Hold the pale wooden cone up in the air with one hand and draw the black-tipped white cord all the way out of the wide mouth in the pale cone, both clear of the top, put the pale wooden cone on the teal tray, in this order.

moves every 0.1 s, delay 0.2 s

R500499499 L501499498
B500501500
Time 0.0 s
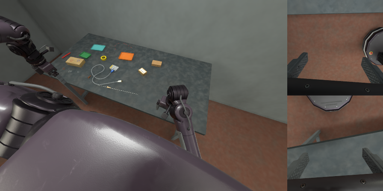C560 R538644305500600500411500546110e556623223 L371623350500600500589500454110e390523283

R501500498 B501505500
B502509499
B502514499
B503519499
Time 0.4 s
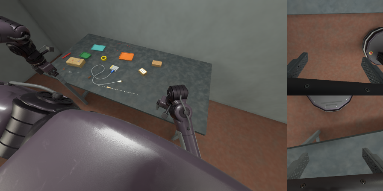C559 R537644305500600500411500546110e556623223 L371623350500600500589500454110e390523283

B504523498
B505527498
B505531498
B506535498
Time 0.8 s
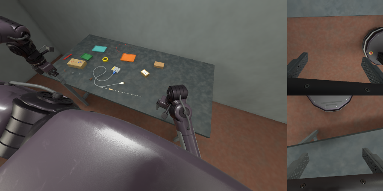C559 R537644305500600500411500546110e556623223 L371623350500600500589500454110e390523284

B507538497
B507541497
B508544497
R500499499 B508548497
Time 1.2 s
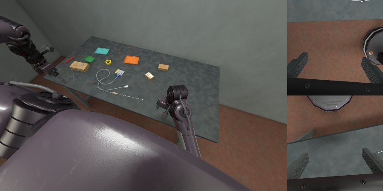C559 R537644305500600500411500546110e556623223 L371623350500600500589500454110e390523284

B509550496
B509552496
B509553496
B509554496
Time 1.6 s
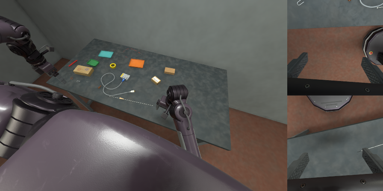C559 R537644305500600500411500546110e558623221 L371624350500600500589500454110e392523281

B510555496
B510556496
B509556496
B509555496
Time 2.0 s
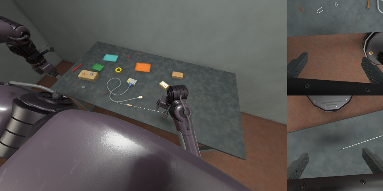C559 R538644305500600500411500546110e559623221 L371623350500600500589500454110e393523281

B510554496
B510553496
B509552497
B508551497
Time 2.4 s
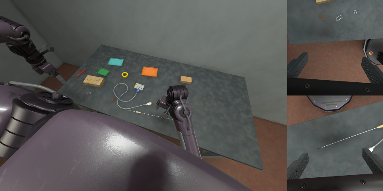C560 R538644305500600500411500546110e559623221 L371624350500600500589500454110e393523281

B508548497
B508545496
B508542497
B507539497
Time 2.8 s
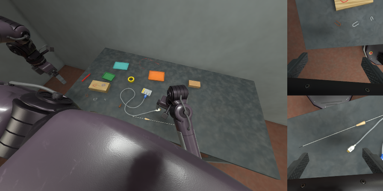C560 R538644305500600500411500546110e557623222 L371624350500600500589500454110e390523283

B506536497
B505533498
B505529498
B504524498
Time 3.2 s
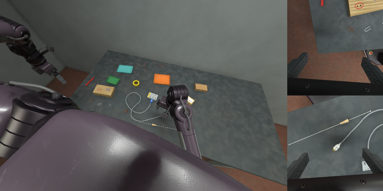C560 R538644305500600500411500546110e558623221 L371623350500600500589500454110e392523281

B503520499
B503515499
B502511499
B501506499
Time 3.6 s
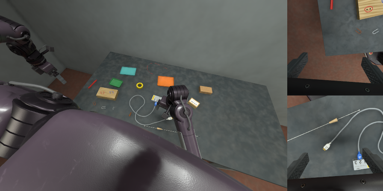C560 R538644305500600500411500546110e558623221 L371624350500600500589500454110e391523282

hold
hold
R501501498501502500500 L509501494500502499500
R500503498503506499500 L519506491501504498500
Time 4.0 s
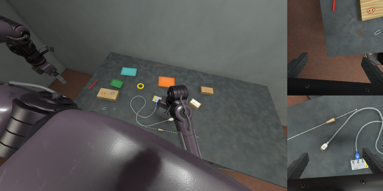C560 R538644305500600500411500546110e557623222 L371624350500600500589500454110e391523282

R500506496505510499500 L534511486501508497500
R501508495507513499500 L547515480501511495500
R502509494507515499500 L555517476502512494500
R502508494507515500500 L558517475502512494500
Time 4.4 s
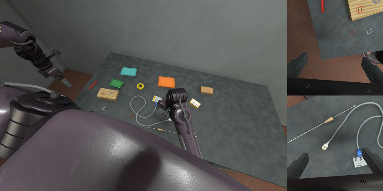C560 R538646304502600505417498556110e559623220 L382627346504600500584497446110e390522280

R502508494507514501500 L559517475502512494500
R502508494506514502500 L558516476502513494500
R501508494505514502500 L559516475502513494500
R501507494504513502500 L559516475502512494500
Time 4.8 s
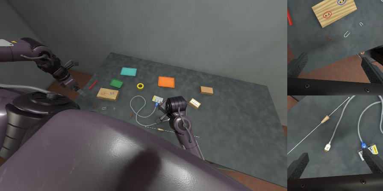C559 R538650302504599515432491572110e565624214 L407635336513599502572492431110e388521275

R501507493504513503500 L558516475502511495500
R501507493503512503500 L558516475502512495500
R502508493502512503500 L559516474502513494500
R501508493502512504500 L558516475502512494500
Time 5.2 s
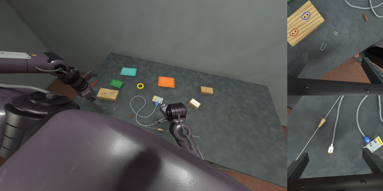C559 R539654300503598520448484584110e569623209 L433643326521598502557489419110e388524277

R501508492502512504500 L558517475503512495500
R501508492501512504460 L558517475503513495460
R500509492500513505460 L558517475503513494460
R500510493499513506460 L558518476503513494460
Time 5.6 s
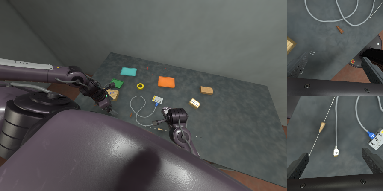C559 R539657297502597522466480592110e570623204 L459651316529596501540489409110e388534287

R500511492497513506500 L557519475503514495500
R499513492496513506500 L556520476504515495460
R498516492495514507460 L556522476504516494467
R497518492493514508464 L555524476505517493500e531549520
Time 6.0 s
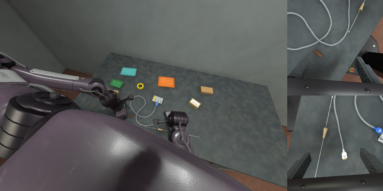C559 R539662294497598519487481597093e566623200 L484659306536593498519491402076e393554300

R497519493491514508500 L548524479505517494500
R496519494490513507500 L540522484505516495500
R496515495492510505500 L527517488503512496500
R497509496495506503500 L514511493502507497500
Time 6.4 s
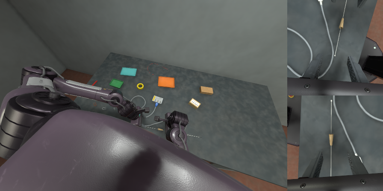C559 R537671292489599509509492599050e555623199 L507670297544590494493497400050e405576309

R499504497 L505505497
R500501499499500501500 L502500498501501500500
hold
L500499500500500500500
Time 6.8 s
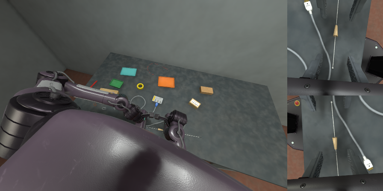C559 R536674291485599503517500598050e550623200 L513674295546588492483500401050e411583310

hold
hold
R500499498
hold
L500499498
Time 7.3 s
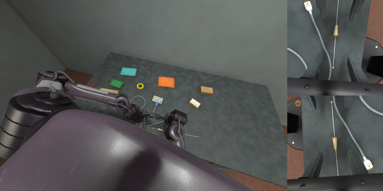C559 R536674291485599502517501599050e549623201 L513674295546589492483500401050e411583310

hold
hold
hold
R499504500501500500478 L504504498500500499464
R497509500 L508508497
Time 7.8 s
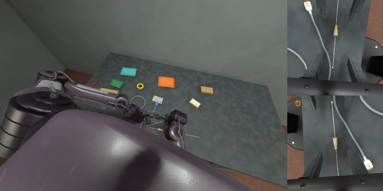C559 R536674291485599502517500599050e549623201 L513674295546589492483500401050e411583310

R496512500 L509511497500501499500
R496513500 L510513497500501498500
R496514499 L509515497
R496515500 L507515497499500499500
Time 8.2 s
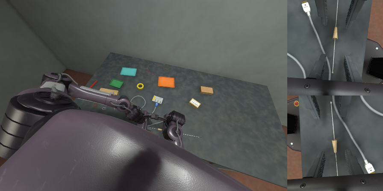C559 R535679291485599503517500599033e547623201 L516678294547588492482500402029e413586310

R497515500500501501500 L506515498
R498515499 L505515498500500499500
R499514499501500500500 L504513498
R500512499 L502512498
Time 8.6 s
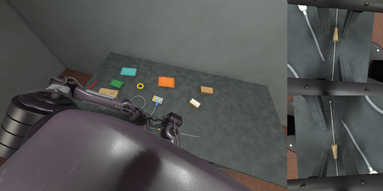C559 R533685292484599503518500598028e543623202 L519685294549587491482499402014e417591309

R500508499 L502508499
R500505499 L501505499
hold
hold
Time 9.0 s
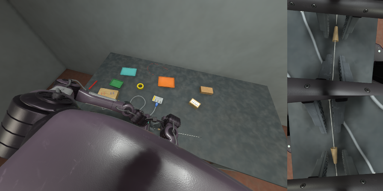C559 R533690292484599503518500598028e540622202 L520690293549587491482500402014e419594309

hold
hold
hold
R501499498
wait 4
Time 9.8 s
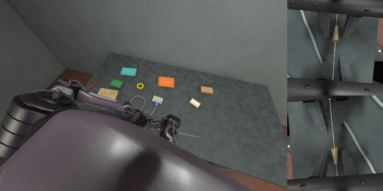C559 R533691291484599503518500598028e540622202 L520690293549587491482500402014e419594308

R500500499500500500472 L500500499500500500486
hold
hold
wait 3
R501498498 L500499498
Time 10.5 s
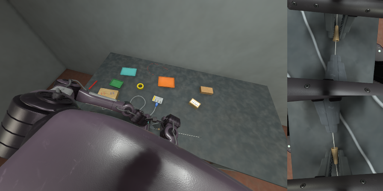C559 R533691291484599503518500598012e540622202 L520690294549587491482500402000e419594308

R501492499501501500500 L501493499501501500500
R501484499502502500500 L502483501502502500500
R503471500503505500500 L503470504504505500500
R506460502505507500500 L506460506505507500500
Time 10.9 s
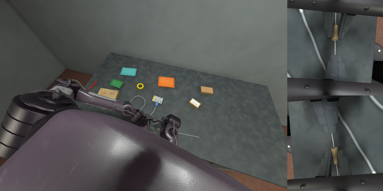C559 R533688292484599504519499598012e540622201 L520688293549587491481501402000e419593308

R511455504506508500500 L511455508506508500500e502484514
R514455506506509500500 L515453509506509500500e508485517
R518456508506509500500 L518454512507509500500
R521458509507509500500 L521457513507510500500
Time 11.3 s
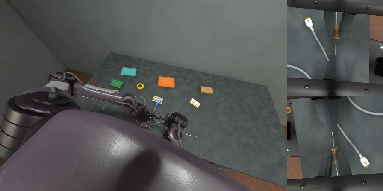C559 R536674293485598512527492596012e547623198 L522673296549587492472507404000e417588313

R523460510507510500500 L524459514507510500500
R524461511508510500500 L526459515508510500500
R526463511508510500500 L528461515508510500500
R528464511507511500500 L530462516507510500500
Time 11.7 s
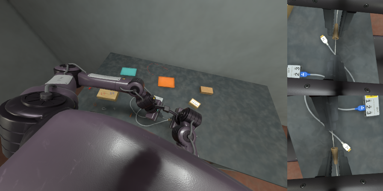C559 R544655297488596524541483589012e556623199 L531654303548588495459517411000e424583320

R528466512507510499500 L531464517507511500500
R529467513508510499500 L532465517508511500500
R530468514508510500500 L533466517508510500500e538481515
R531469514508511500500e503500516 L533466517508510500500
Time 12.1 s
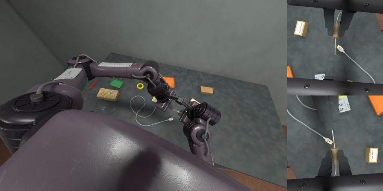C559 R557637304494592538556471578012e563624203 L545636311547588497443528423000e438579328

R531470514508511500500 L534467518508510500500e536473511
R532471514508510499500 L535469518508510500500e535469509
R532472514507510499500 L535470517508510500500e535471505
R530475513507510500500 L533471516507510500500e530467503
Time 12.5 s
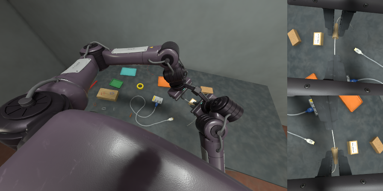C560 R571624311500587550568463564012e565624210 L560621320547588501432537436000e454569333

R523481510506507500500 L525478512505507500500e523473501
R515487506504505499500 L516485508504504499500e516485499
R506493502 L507493503502502499500
R501497500 L501497500
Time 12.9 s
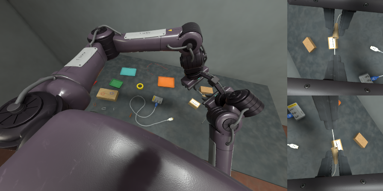C560 R582614316507582557575458552012e566623217 L572611326547588503425541449000e467556335

hold
hold
hold
hold
